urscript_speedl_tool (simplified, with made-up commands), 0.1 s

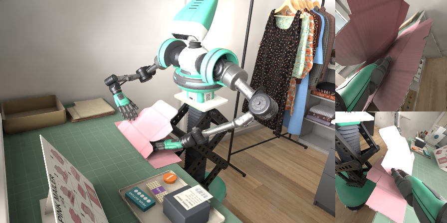R -218 616 1411, 18 96 21, 54 9 -84, 30, tips 55 104 74, 28 144 97, 3 153 102, -18 144 97, -40 123 85. L 11 725 1116, -31 95 8, 93 32 -20, 30, tips 55 -104 74, 27 -144 96, 4 -155 100, -18 -146 96, -40 -123 85. Base. Camera 1440, 1 39 92, 100 -3 0

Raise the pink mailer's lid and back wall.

right: speedl(in_tool([-0.118, -0.032, -0.152, -0.05, -0.27, 0.01]), a=5)
right: rq_move(176)
right: set_thumb([0.000, 0.000, 0.000])
right: set_index([0.000, 0.000, 0.000])
right: set_middle([0.020, 0.008, 0.002])
right: set_ring([0.000, 0.000, 0.000])
right: set_little([0.000, 0.000, 0.000])
left: speedl(in_tool([0.000, 0.000, 0.000, 0.00, 0.00, 0.00]), a=5)
left: rq_move(215)
left: set_thumb([0.000, 0.000, 0.000])
left: set_index([0.000, 0.000, 0.000])
left: set_middle([0.000, 0.000, 0.000])
left: set_ring([0.007, 0.009, 0.004])
left: set_little([0.000, 0.000, 0.000])
set_base([0.000, 0.000, 0.00])
